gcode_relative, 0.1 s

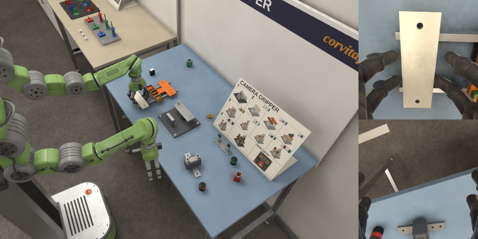R 510 -289 114, 0 0 -100, 21 98 0, 126, tips 18 -74 147, 18 74 147, -18 74 147, -18 -74 147. L 633 188 37, 0 -1 -100, 99 10 -1, 55, tips 18 39 147, 18 -32 147, -18 -31 147, -18 30 147. Base. Camera 340 -916 1174, 29 58 -77, 89 -46 -1

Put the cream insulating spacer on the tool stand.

T2 G91 G1 X0.7 Y-0.4 Z-0.6 A0.0 B0.0 C0.0 S38.0
T2 M100 (thumb) 0.0 -2.8 0.0
T2 M100 (index) 0.0 -2.4 0.1
T2 M100 (ring) 0.0 -3.6 0.0
